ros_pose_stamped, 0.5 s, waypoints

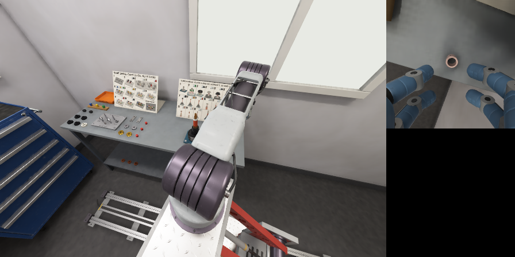R 115 -746 857, 1 0 -100, 49 -87 0, 39, tips 18 -28 147, 18 28 146, -18 27 147, -18 -27 147. Base. Camera 160 117 1518, 28 -63 -72, -91 -41 0
pose: {position: {x: 0.1153, y: -0.7461, z: 0.8567}, orientation: {x: 0.967, y: 0.256, z: 0.003, w: 0.002}}
gripper: {position: 0.0394}
thumb: {thumb_x: 0.0180, thumb_y: -0.0277, thumb_z: 0.1467}
index: {index_x: 0.0184, index_y: 0.0278, index_z: 0.1463}
middle: {middle_x: -0.0184, middle_y: 0.0274, middle_z: 0.1466}
ring: {ring_x: -0.0184, ring_y: -0.0274, ring_z: 0.1467}
base: {forward: 0.0000, left: 0.0000, turn_left: 0.000}

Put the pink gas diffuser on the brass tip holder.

pose: {position: {x: 0.1151, y: -0.7478, z: 0.8460}, orientation: {x: 0.963, y: 0.269, z: 0.003, w: 0.006}}
gripper: {position: 0.0393}
thumb: {thumb_x: 0.0181, thumb_y: -0.0267, thumb_z: 0.1467}
index: {index_x: 0.0184, index_y: 0.0279, index_z: 0.1463}
middle: {middle_x: -0.0184, middle_y: 0.0264, middle_z: 0.1466}
ring: {ring_x: -0.0184, ring_y: -0.0264, ring_z: 0.1467}
